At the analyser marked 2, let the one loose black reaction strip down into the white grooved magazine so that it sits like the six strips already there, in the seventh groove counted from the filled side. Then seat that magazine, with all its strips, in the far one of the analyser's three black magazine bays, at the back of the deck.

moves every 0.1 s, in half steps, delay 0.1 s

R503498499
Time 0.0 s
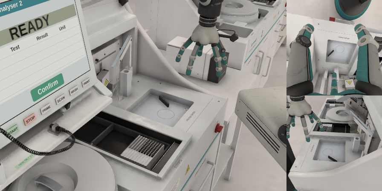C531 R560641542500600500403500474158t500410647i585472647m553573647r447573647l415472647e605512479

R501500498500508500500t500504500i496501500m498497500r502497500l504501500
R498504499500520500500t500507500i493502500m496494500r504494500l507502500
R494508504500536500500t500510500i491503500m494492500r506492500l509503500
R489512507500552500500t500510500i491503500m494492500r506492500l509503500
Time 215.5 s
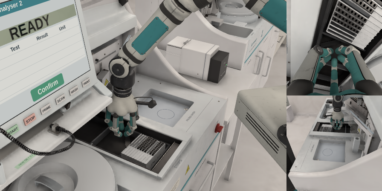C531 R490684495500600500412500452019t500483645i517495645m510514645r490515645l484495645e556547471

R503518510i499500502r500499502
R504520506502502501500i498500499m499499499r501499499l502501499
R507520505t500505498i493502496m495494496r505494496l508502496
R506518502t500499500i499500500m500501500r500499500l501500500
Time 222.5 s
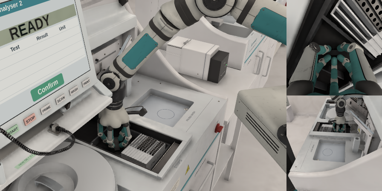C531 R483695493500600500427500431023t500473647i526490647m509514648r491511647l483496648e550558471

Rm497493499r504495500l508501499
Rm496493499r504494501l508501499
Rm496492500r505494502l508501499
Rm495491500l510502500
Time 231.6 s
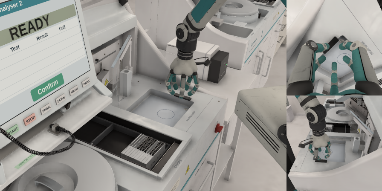C531 R546679557500600500439500421054t500465647i533489646m520528647r480528647l467489647e586539503

R503498499500486500500
hold
hold
R505502504510500495500
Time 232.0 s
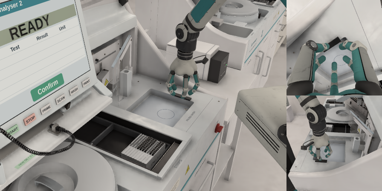C531 R546679557500600500450500413054t500465647i533489646m520528647r480528647l467489647e586539503

R509506510520500490500
R511510510526502488500
R510510512527502484500
R509512512527500484500
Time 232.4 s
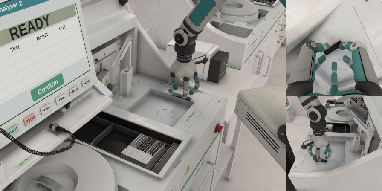C531 R548681559507599512450514414054t500465647i533489646m521528647r480528647l467489647e584539502

R509512512529500485500
R507508505529500485500
R501504496529500485500
R500504494529500483500
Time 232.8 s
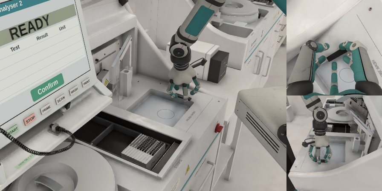C531 R549683562518593532453537420054t500465647i533489646m521528647r480528647l467489647e578541499

R498504493529500483500
R498504493529500485500
R498506493527500484500
R498506495524500487500
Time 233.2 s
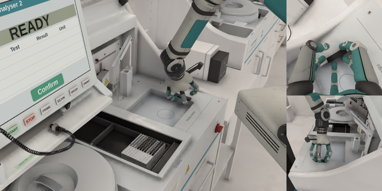C531 R549685562529581551459559430054t500465647i533489646m521528647r480528647l467489647e571546496

R499504496518500492500
R503506497510500495500
R504508499
R503506499
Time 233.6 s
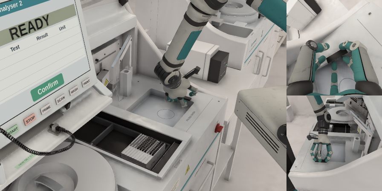C531 R549686561535571561464571439054t500465647i533489646m521528647r480528647l467489647e565551494

R503500499
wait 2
Rt500503500i499501500m498498500r501499500l502501500
Rt500506500i496502500m497495500r503496500l505502500
Rt500506500m497495500l505502500
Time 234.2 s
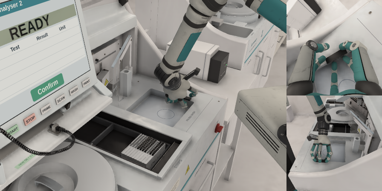C531 R549687561535571562464571439053t500465647i533489646m520528647r480528647l467489647e565552494

Rt500506500i496501500m497495500r503496500l505502500
Rt500506500i496501500m496495500r503496500l505502500
Rt500506500i496501500m496495500r503496500l505502500
R503498499t500506500i496501500m499499499r503496500l506502500
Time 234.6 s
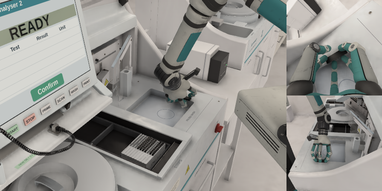C531 R549687561535571561464571439041t500473647i529491646m517523647r483524647l473491647e565552494

Rt500506500i496501500r503496500l506501500
Rt500506500i496501500r500499500l506501500
Rt500506500i496501500l506502500
Rt500506499i495502500l506502499
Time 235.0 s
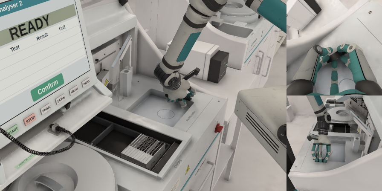C531 R548687561535571561464571439032t500481647i524492647m516522647r486521647l479493647e565552494

Rt500506499i495502500l506503499
Rt500506499i495502500l506503499
Rt500505500i495502500l505502500
Rt500504500i495502499l505503499
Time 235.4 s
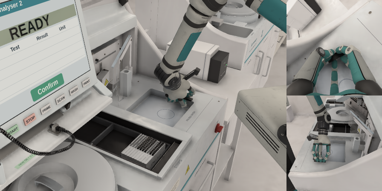C531 R549687561535571561464571439028t500488646i519494647m516522646r485522647l485494647e565552494

Rt500504500i495502499l506503499
Rt500505500i495502500l507503499
Rt500505500i495502500l507503499
Ri494502499l509504500
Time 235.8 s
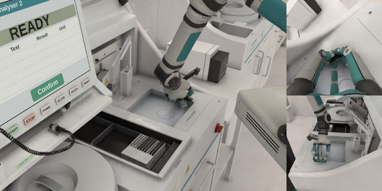C531 R549687561535571562464571439026t500492647i515495647m516523647r485523647l488495648e565552494

Ri493503499l509504500
Ri493503499
Ri491504500
Rt500505497i490504499m499499499r501497499l508504496
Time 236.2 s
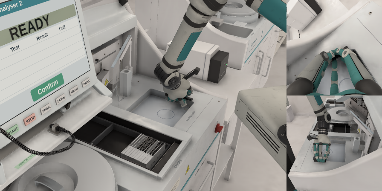C531 R548686561535571562464571439025t500492649i513495649m516523647r485522647l489496652e565552494

Rt500507496i491504494m497496498r503494497l512506494
hold
Rt500507496i493503493l511505494
Rr502495498
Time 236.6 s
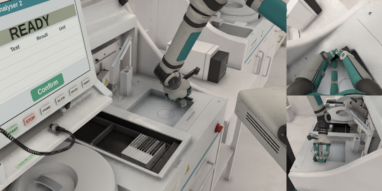C531 R548686561535571562464571439023t500493648i511496650m515521646r486522646l490496652e565552494

Rt500506496l510506494
Rl510506495
R505502498i493504495
R505494498l509506495
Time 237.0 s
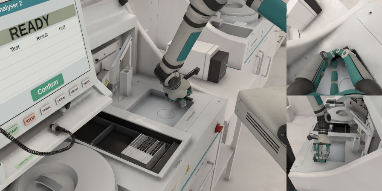C531 R548686561535571562464571439022t500494647i512496649m514521646r486521646l490496651e565552494

R504486495498502499500t500505497
R500484494492502504500
R499484491484500509500t500502498i494500497
R498488487473500516500l508502496
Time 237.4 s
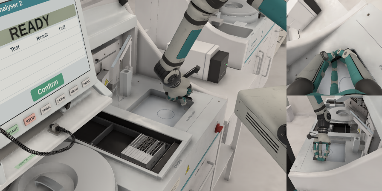C531 R548684561534573560463569438018t500496646i512499647m513520645r487519645l490500651e566549493

R498490482463500521500
R498492482460500524500
R495492483460500524500
R495492485462500523500i495501497
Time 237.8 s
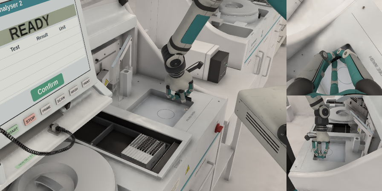C531 R547683557523589539455545423018t500496645i512499647m513520645r487519645l490500650e574541495

R492494487465500521500
R483500481468500518500l507502497
R470504472475500517500
R460508464481500512500l507503497
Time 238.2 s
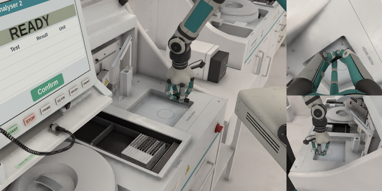C531 R544682553508599514450517415018t500496645i512499647m513520645r487519645l490500651e580539498

R454512462484498509500
R456512467489500507500t500501498
R463510472492500506500i495501498
R479506482494500504500l506503497
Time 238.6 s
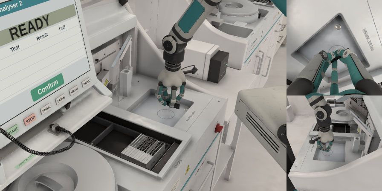C531 R534685545501600503450503414018t500496645i512499647m513520645r487519645l490500651e577542498

hold
hold
R503498499i496501497
hold
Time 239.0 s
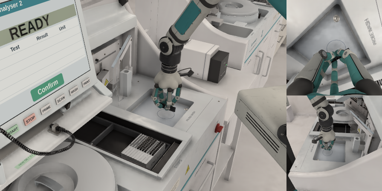C531 R531686543500600500450500414019t500495644i512499647m513520645r487519645l490501651e576543498

hold
Ri496501498
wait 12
Rt500501499l505503497
hold
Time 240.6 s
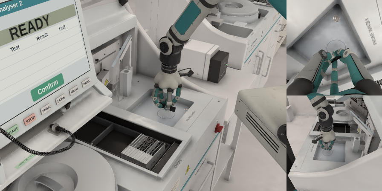C531 R531686543500600500450500414019t500495644i512499647m513520645r487519645l490501651e576543498

Ri496501498
hold
hold
hold
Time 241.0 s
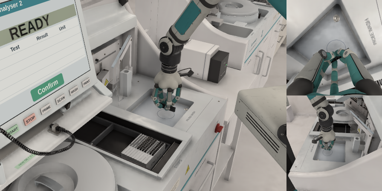C531 R531686543500600500450500414019t500495644i512499647m513520645r487519645l490501650e576543498

R503508499508500494500
R503520497516500491500
R501524496519500490500
R501520496516500491500
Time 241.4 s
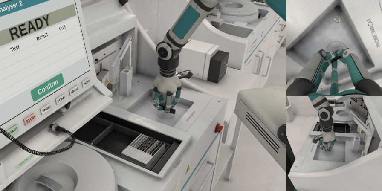C531 R531689543504600508450509414019t500495644i512499647m513520645r487519645l490501650e574544497

R501514498t500501499
R503510499
R503506499
hold
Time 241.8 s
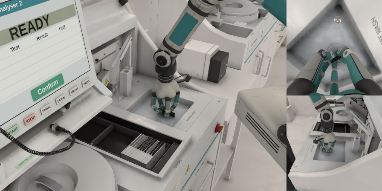C531 R531693543507599513450515415019t500495644i512499647m513520645r487519645l490501650e571547496

hold
hold
hold
Rt500499500i498501499l502503499
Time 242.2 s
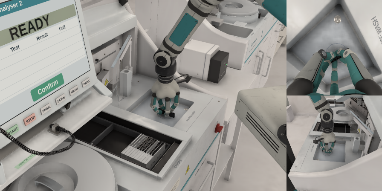C531 R531693543507599513450515415019t500495644i512499647m513520645r487519645l490500650e570547496

Rt500491501i504499500m499497501r501497500l494500500
Rt500484501i510497501r501497501l485497500
R503498499t500484501i511497501m498497501l482496500
Ri509496501m498497501r501497501l487496497
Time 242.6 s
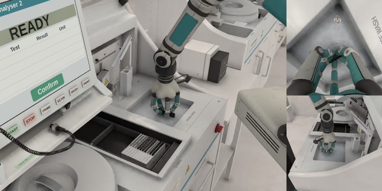C531 R531693543507599513450515415025t500484644i517497647m513518646r487519647l484498650e570547496

Rt500497501i505497500r502497500l494497496
Ri501498500m499498500r501497500l499497496
Rt500501501i498500499r501499499l502499499
Rl503500501
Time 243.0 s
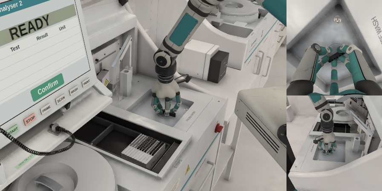C531 R531693543507599513450515415025t500478645i523494647m512516647r488516647l476494646e570547496

Rl503501501
Ri498500500l503500501
Rt500499500i500499500m502502500r498502500l500499500
Rt500496501i503498500m503504500r497504500l497498500
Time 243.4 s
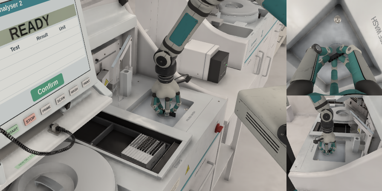C531 R531693543507599513450515415024t500479646i521494647m512516647r489516646l478494647e570547496

hold
hold
Rl500499499
hold
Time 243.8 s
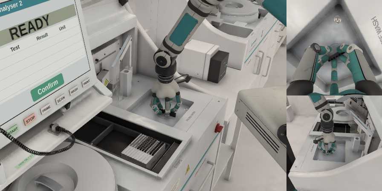C531 R531693543507599513450515415033t500475647i524492647m514520647r486520646l476493647e570547496

hold
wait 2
R503490499
R503476499
R501472498500504500500
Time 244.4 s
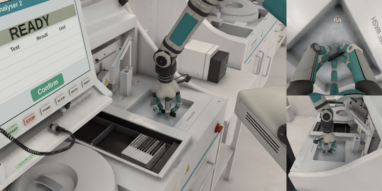C531 R531692543507599513450515415034t500475647i524492647m514520647r486520646l476492646e571547496

R500478500499514502500
R494482504499530504500
R492486506495548507500
R489488507494564511500
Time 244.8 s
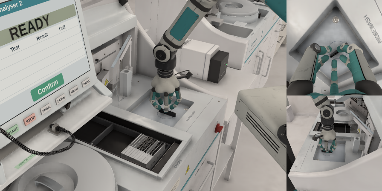C531 R530687543507599512440514421034t500475647i524492647m514520647r486520646l476492646e572544495

R488486509492576512500
R488486509492574512500
R489488507495564509500
R492490506495548507500
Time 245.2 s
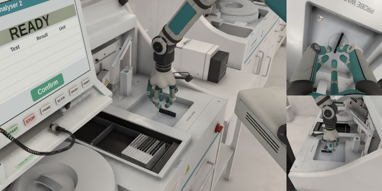C531 R527685545503600503407504463034t500475647i524492647m515520647r486520646l476492646e573545498

R497492503496532505500
R499494502499518504500
R500496500499506502500
hold
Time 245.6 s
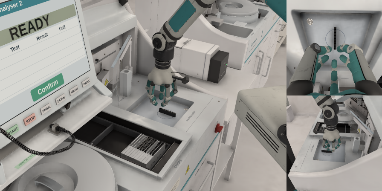C531 R525684546500600500401500490034t500475647i524492647m515520647r486520646l476492646e574545498

hold
R503500497
R508510494
R513520492
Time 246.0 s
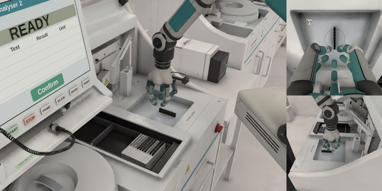C531 R525684546500600500401500490034t500475647i524492647m515520647r486520646l476492646e574545499

R513526492
R509526493
R506524496
R503518497
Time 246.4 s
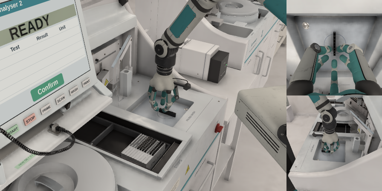C531 R527690544500600500401500490034t500475647i524492647m515520647r486520646l476492646e573548500

R503510499
hold
hold
Rt500502500i498501500m498498500r501499500l501500500
Rt500506500i495502500m496495500r503496500l504501500
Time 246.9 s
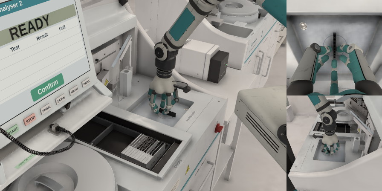C531 R527693545500600500401500490034t500475647i524492647m514520647r486520646l476492646e572550500

hold
Rt500506500i495502500m496495499r503496500l504502500
Rt500506500i494502500m496495499r503496500l504502500
Rt500505500i494501500m497495500r503496500l504502500
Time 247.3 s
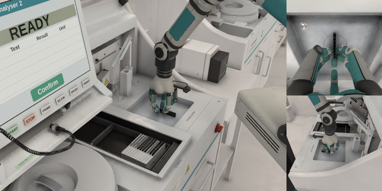C531 R527693545500600500401500490021t500482647i519494647m510515647r489516647l480494646e572549500

Rt500506500i494502500m497496500r503496500l504501500
Rt500500499i499500499m497496500r503495500l505501500
Rm497495500r500499500l505501500
Rt500499499m497495500l505502500
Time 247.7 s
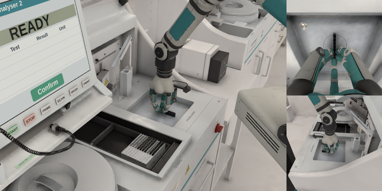C531 R527692545500600500401500490013t500484647i517496648m507510647r491513648l485495647e572549500

Rm499499500l505502500
Rm500500499r500500499l505502500
Rm499499499r502499499l502501500
Rt500505498i493501497m494493496r505494497l505502497
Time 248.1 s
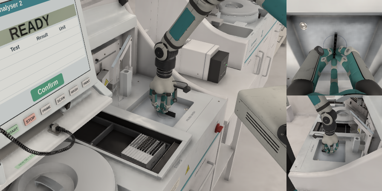C531 R527692545500600500401500490013t500483647i517496647m506508647r490513647l490497648e572549500

Rt500508496i488503494m491488492r508490494l509503493
Rt500510495i486504492m489486490r509488492l513504491
Rt500509495i488503493l512505492
Rm490489491r507491493l511506492
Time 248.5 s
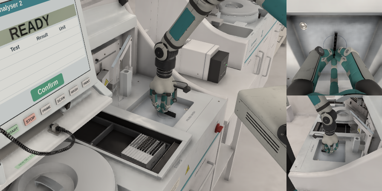C531 R527693545500600500401500490007t500485646i514497645m505506647r493509646l491495646e572549500

Rt500506497i493501496m493492494r505495496l507505495
Ri493501497l507506495
hold
R503494499
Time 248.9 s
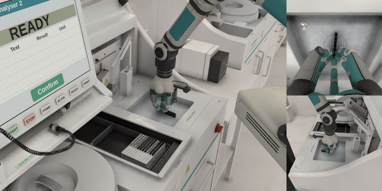C531 R527693545500600500401500490007t500485646i514497646m506506647r492510646l491496646e572549500

R503476497
R503458497500498500500
R503446492
R501444485500494500500
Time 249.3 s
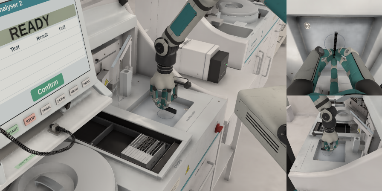C531 R527686544500600500401500489007t500485646i514497646m506506647r492510646l491496646e574546499

R501458468500474500500
R499472451500452500500i492500496m492492494r505495496l507506495
R498480427500432500500
R498482410499418502500
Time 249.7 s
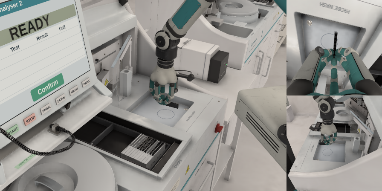C531 R526678536500600500407500463008t500485646i514497646m506506647r492510646l491496646e576538493

R498488399499410504500t500507496i490500495m491490492r506493495l508507494
R499494396496406505500t500508495i489501494m490489491r507492494l510508493
R498498397496408505500t500509495m489488490r508492494
R498498406495414507500i489501494
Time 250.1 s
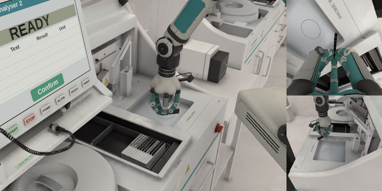C531 R525676513497600498453497412007t500486646i514497646m505506647r493510646l491496646e576531483

R499496419496426505500
R499496436497442503500i489500494
R501498456497460503500
R501498473499474504500
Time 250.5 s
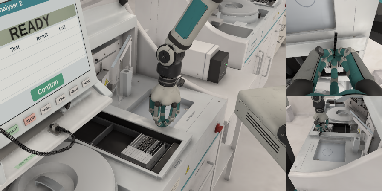C531 R524676497497600494503494400007t500486646i514497646m505506647r493510646l491496646e575527475

R501498485499488502500
hold
hold
hold
R493498483
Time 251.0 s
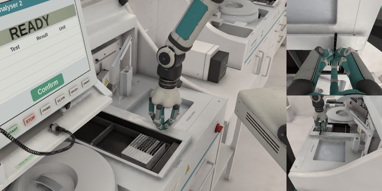C531 R524676494496600493511494401007t500486646i514497645m505506647r493510646l491496646e574527474

R482496462499498502500l510509493
R470496441
R464496430499498502500
R464496430
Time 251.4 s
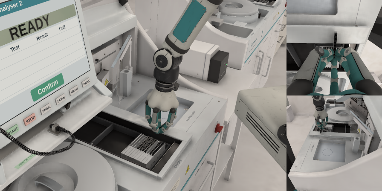C531 R520676487495600493512494401007t500486646i514497645m505506647r493510646l491497646e573527470

R467500439499498502500
R480512461
R493522483
R501514496
